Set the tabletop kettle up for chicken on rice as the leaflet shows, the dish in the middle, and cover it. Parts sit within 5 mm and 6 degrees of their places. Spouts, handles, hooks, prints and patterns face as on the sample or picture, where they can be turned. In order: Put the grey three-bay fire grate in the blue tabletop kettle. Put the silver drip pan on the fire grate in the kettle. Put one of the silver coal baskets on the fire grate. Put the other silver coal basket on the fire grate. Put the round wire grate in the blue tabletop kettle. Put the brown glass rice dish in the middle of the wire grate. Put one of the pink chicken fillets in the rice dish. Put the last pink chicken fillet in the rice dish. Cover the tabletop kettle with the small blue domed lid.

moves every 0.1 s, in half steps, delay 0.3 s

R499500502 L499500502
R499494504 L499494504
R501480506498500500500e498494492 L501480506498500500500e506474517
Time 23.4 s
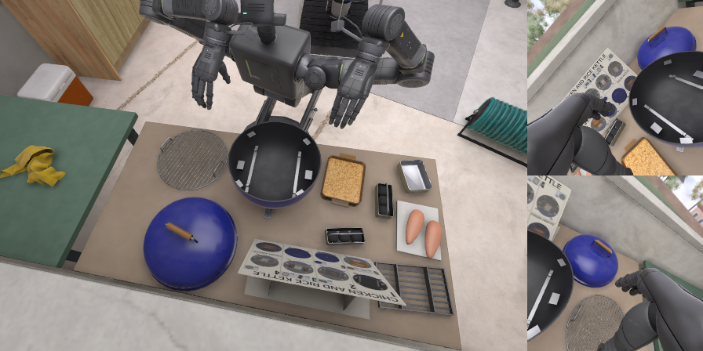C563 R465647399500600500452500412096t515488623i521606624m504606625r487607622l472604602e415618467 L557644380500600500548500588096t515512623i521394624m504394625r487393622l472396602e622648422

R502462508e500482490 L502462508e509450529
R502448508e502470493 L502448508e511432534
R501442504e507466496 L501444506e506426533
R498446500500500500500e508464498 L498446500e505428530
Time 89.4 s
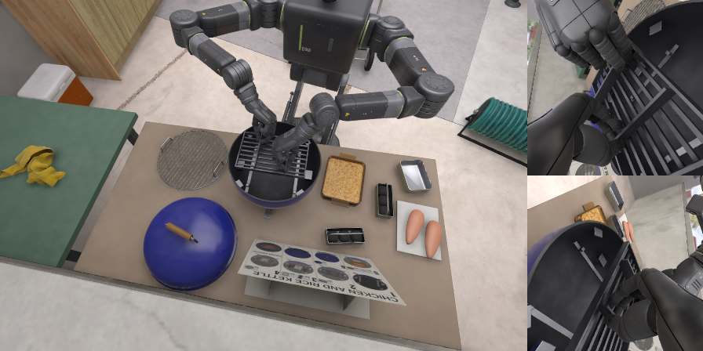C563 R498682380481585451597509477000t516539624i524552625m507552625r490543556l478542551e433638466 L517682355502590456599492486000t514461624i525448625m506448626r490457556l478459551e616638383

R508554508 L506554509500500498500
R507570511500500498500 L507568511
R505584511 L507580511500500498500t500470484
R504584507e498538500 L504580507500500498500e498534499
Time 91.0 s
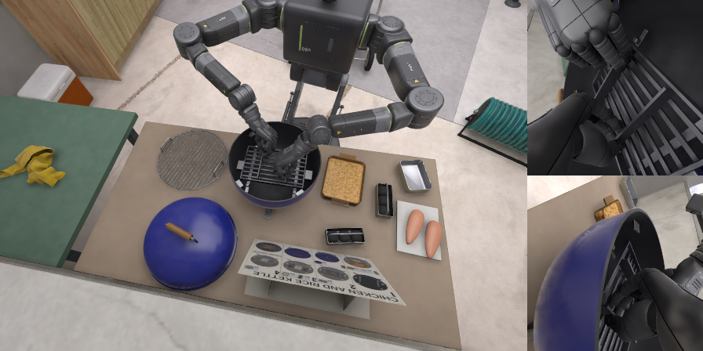C563 R499707382482586451597507477000t516539624i524552625m507552625r490543556l478542551e433649466 L518707357503590456599490486000t514461624i525448625m506448626r490457556l478459551e617649383

hold
R500502500 L500502502
R500508498 L500508500
R500510500 L500512500
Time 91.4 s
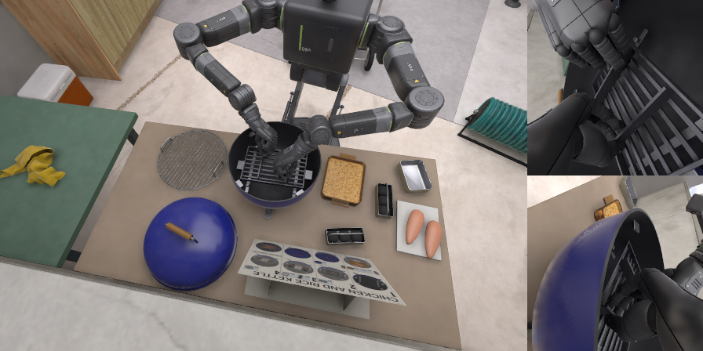C563 R499707382482585451597507477000t516539624i524552625m507552625r490543556l478542551e433649466 L518707357503590456599490486000t515461624i525448625m506448626r490457556l478459551e617649383

R500510502 L500510502
R500510502 L501510504
R500512502 L501512504
R500514502 L500516502
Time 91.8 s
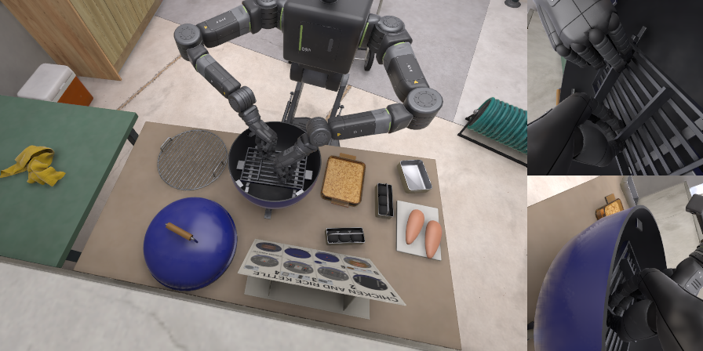C563 R498710381482585451597507477000t516539624i524552625m507552625r490543556l478542551e433651465 L518709356503590456599490486000t515461624i525448625m506448626r490457556l478459551e616651383

R502516501 L500516502t502470485i496511495
R502510501 L500510502
hold
hold
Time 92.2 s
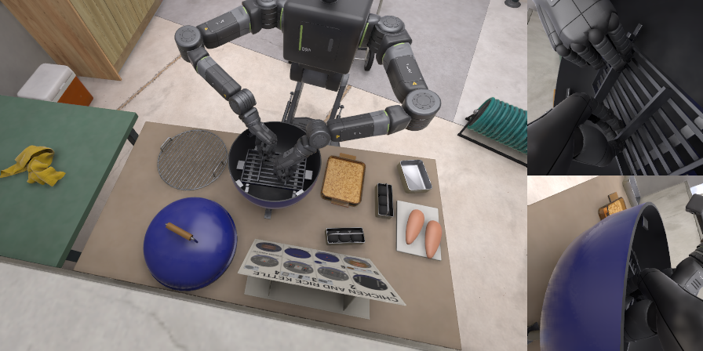C563 R498713381482585451597507477000t516539624i524552625m507552625r490543556l478542551e433652465 L518713356503590456599490486000t515461624i525448625m506448626r490457556l478459551e616652383

R500502502500498500500t501516494i498495498m499491495 L500500502t501484494i498506498m499509496
Rt501500500i500499500m500499500 Lt501500500i501500500m500501500
Rt500499500i500501500m500501500 Lt500501500i500499500m500499500
Rt500499500i500502500m500502500 Lt500501500i500498500m500498500
Rt500499500i500503500m500502500 Lt500501499i500498499m500498499
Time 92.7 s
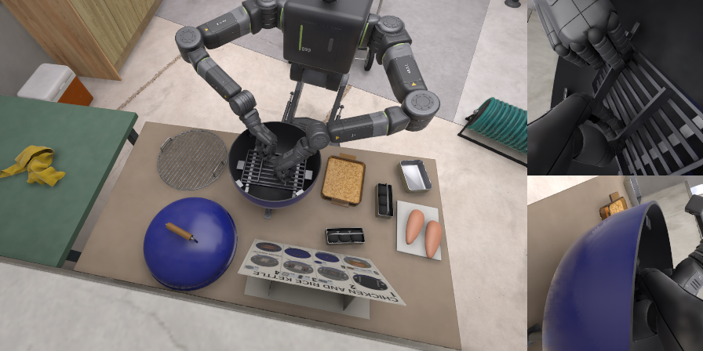C563 R499713381483585450597507478000t516538624i524552625m507552625r490543556l478542551e433653465 L518713356503590456599490486000t515462624i525448625m506448626r490457556l478459551e616653383

Rt500498500i500503500m500503500 Lt500502500i500497500m500497500
Rt500492499i500509500m500510499r500498503l501498502 Lt500508500i500490500m500490500r500501504l500501503
Rt500492500i500509501m500510500r500497504l500499503 Lt500508500i499490501m500490500
Rt500495500i500507500r500498507l500498506 Lt500505500i500490500r500502507l501502506
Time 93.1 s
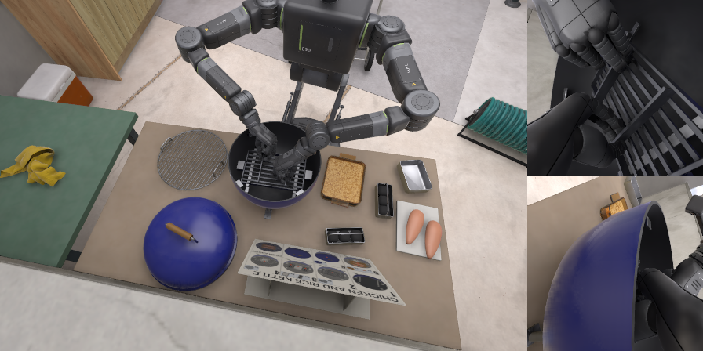C563 R498713381483585451597507478005t515535624i524555625m507555626r490543556l478542551e433653465 L518713356503590456599490486005t515465624i525445625m506445626r490457556l478459551e616653383

Lt500501500i499493500l500501504
Rm499501500r500500504l500500503 Li499494500r500500504l500500503
Rl501500502 Li499496501r500500502l500500502
Rr500500502 Lr500500502
